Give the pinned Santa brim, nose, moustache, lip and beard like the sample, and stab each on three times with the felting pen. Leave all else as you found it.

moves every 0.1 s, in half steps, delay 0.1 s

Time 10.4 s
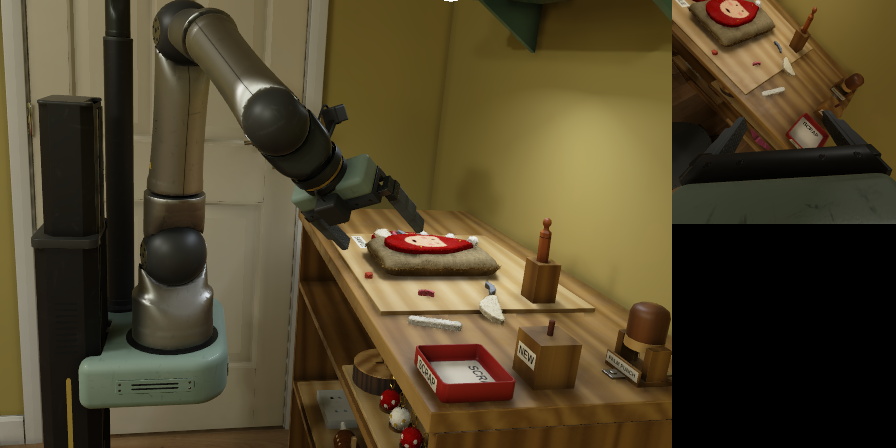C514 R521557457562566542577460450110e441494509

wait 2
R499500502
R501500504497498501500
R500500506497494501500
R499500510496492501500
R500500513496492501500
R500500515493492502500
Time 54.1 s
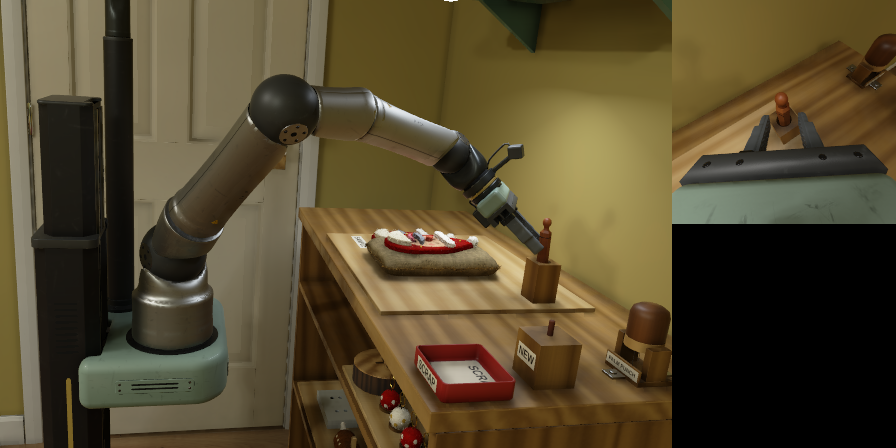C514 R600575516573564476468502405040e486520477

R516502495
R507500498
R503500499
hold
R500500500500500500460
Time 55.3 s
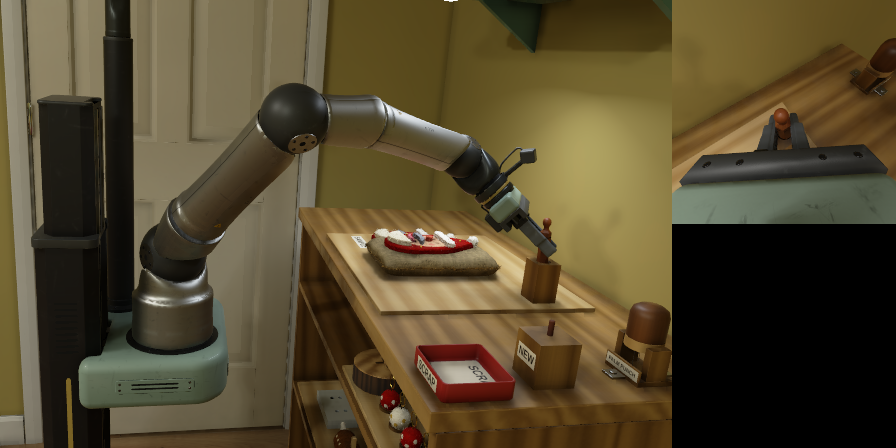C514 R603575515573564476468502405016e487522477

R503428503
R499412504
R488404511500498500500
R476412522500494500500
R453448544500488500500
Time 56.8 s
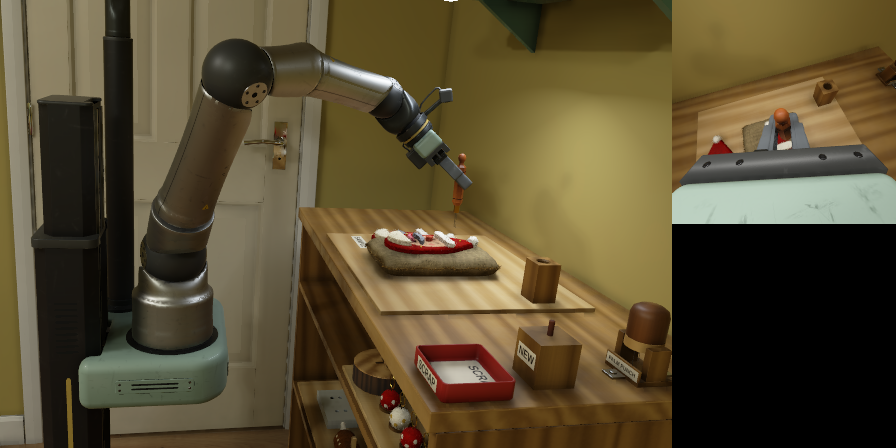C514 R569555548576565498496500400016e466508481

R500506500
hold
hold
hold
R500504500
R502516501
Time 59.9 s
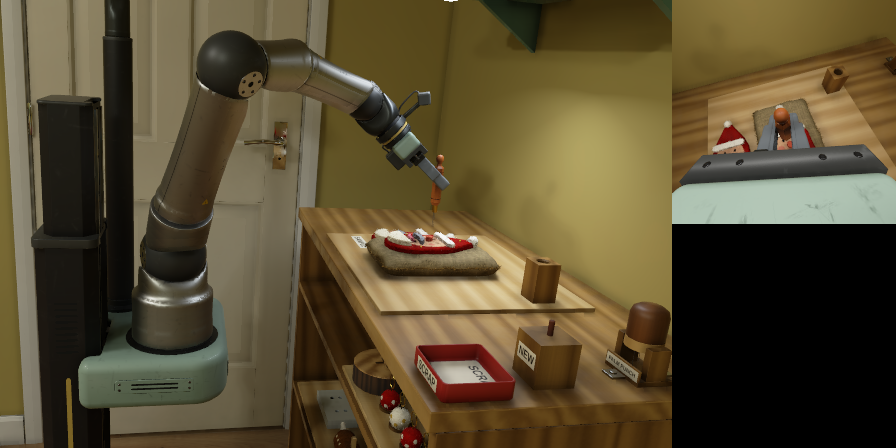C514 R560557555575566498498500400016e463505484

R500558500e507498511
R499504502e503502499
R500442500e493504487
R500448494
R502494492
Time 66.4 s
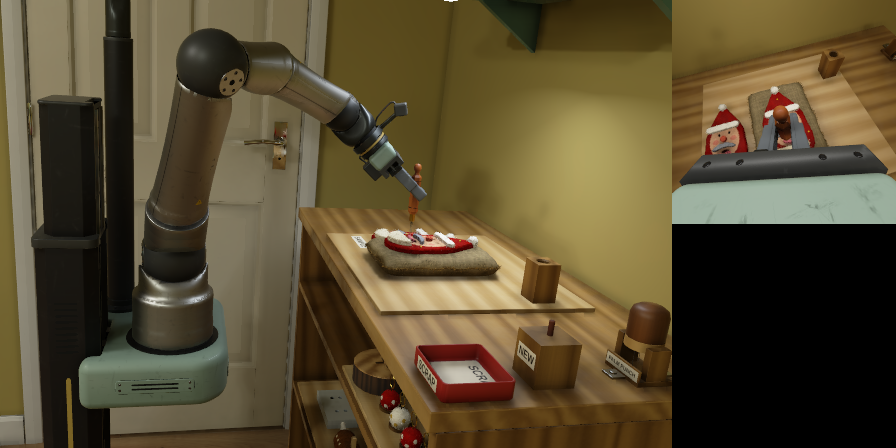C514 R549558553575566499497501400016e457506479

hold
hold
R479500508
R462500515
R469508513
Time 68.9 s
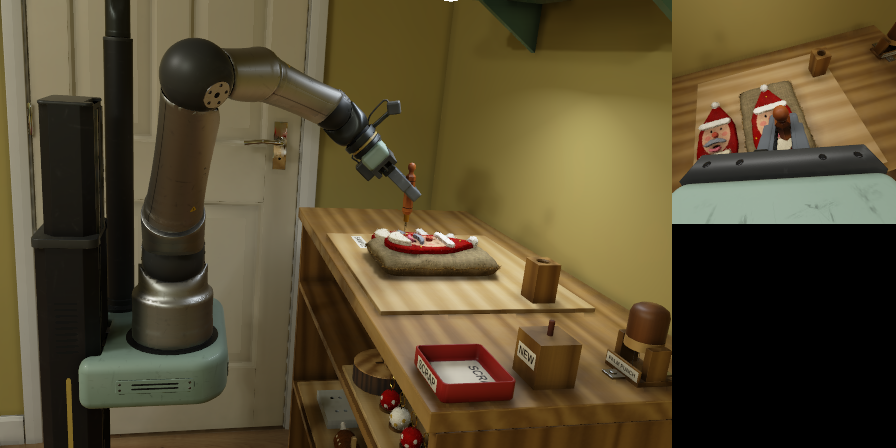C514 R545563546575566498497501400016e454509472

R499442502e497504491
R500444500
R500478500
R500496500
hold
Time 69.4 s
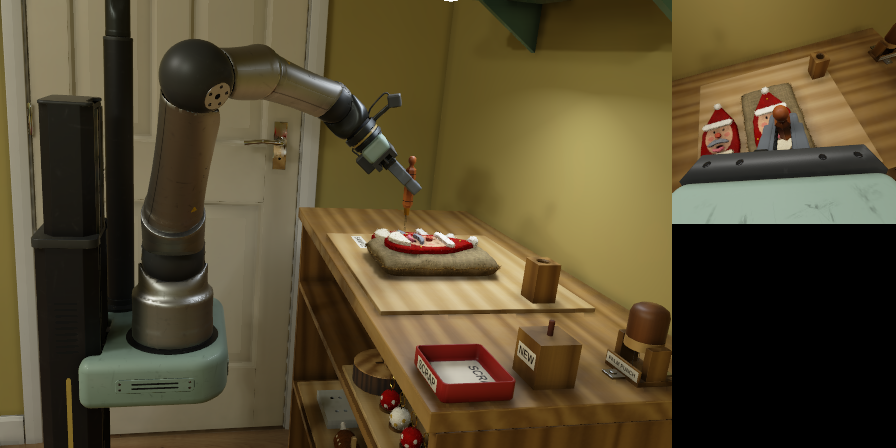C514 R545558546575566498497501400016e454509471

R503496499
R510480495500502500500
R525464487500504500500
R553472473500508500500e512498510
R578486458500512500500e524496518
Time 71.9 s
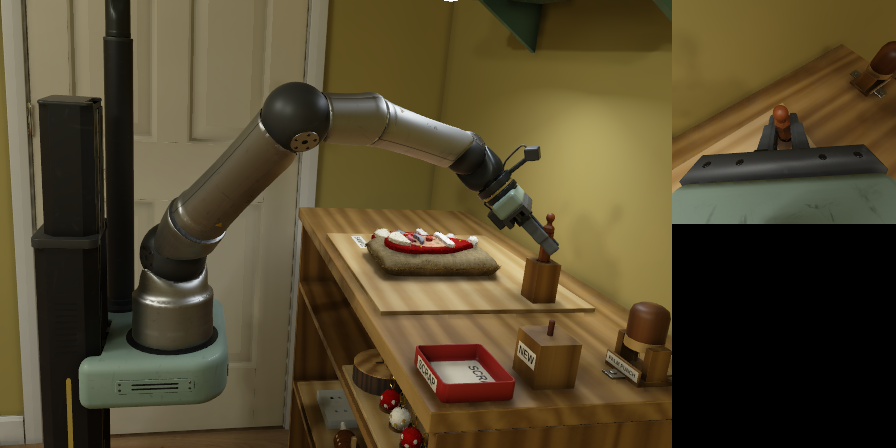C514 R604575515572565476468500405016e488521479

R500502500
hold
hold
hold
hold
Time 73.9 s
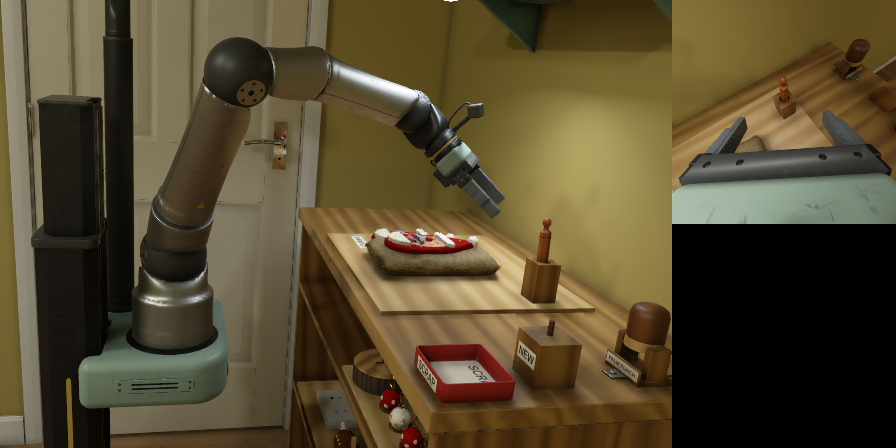C514 R579559523572565476468501405110e467507482

hold
hold
hold
hold
hold
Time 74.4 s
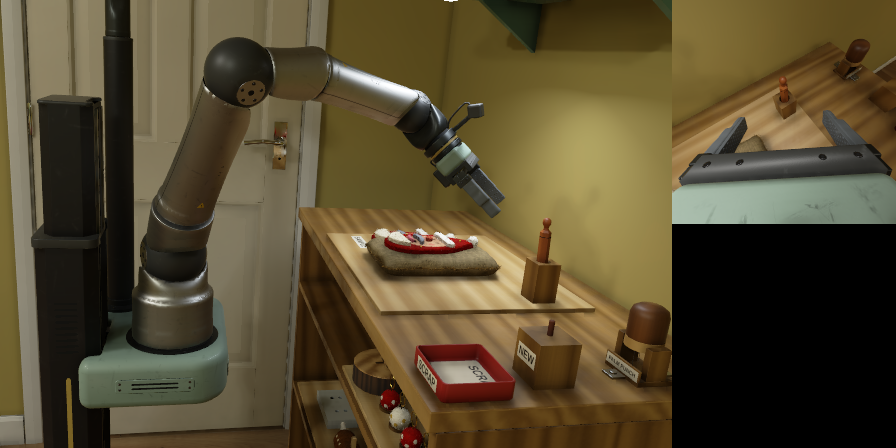C514 R579559523572565476468501405110e467507482

done
